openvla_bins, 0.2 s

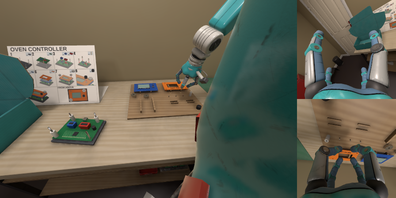R 183 -79 512, -8 57 82, -86 -46 24, 32, tips 0 -23 123, 22 0 123, 0 23 123, -22 0 123. L -453 136 -230, -60 -41 68, 78 -50 39, 126, tips 0 73 123, 73 0 123, 0 -73 123, -73 0 123. Base. Head -55 36. Camera 343, 0 -81 -59

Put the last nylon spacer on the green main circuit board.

157 130 146 131 141 142 65 128 128 128 128 128 128 128 128 128 128 128 128 128 128 128 128 128 128 255 128 128 128 128 128 128 128 128 128 128 128 128 128 128 128 128 128
